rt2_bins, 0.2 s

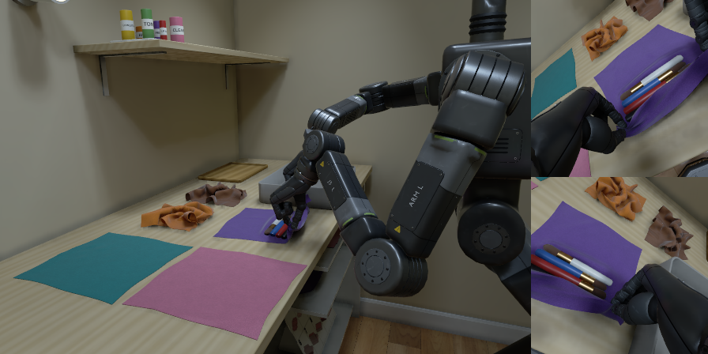R 434 -101 862, -24 10 -96, 97 4 -24, 0, tips 13 43 124, 19 53 126, 3 51 126, -12 47 121, -28 49 109. L 395 84 846, -9 -8 -99, -100 -2 9, 0, tips 11 -41 123, 18 -51 124, 6 -45 63, -10 -43 56, -22 -42 51. Base. Camera 77 939 1191, 40 -89 -24, -91 -41 -2

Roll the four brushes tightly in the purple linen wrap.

0 134 128 127 128 131 128 255 128 128 128 128 128 128 128 128 128 128 128 128 128 128 128 137 129 130 125 136 126 255 128 128 128 128 128 128 128 128 128 128 128 128 128 128 128 128 128 128
